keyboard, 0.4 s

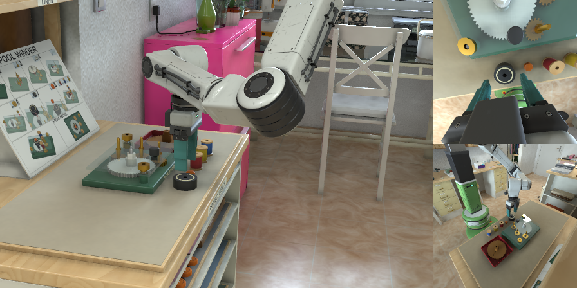R -54 477 1309, 0 100 0, 23 0 97, 66. Base. Camera 554, 1 32 95, 100 -3 0

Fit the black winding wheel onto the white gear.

> f14 s1 q1
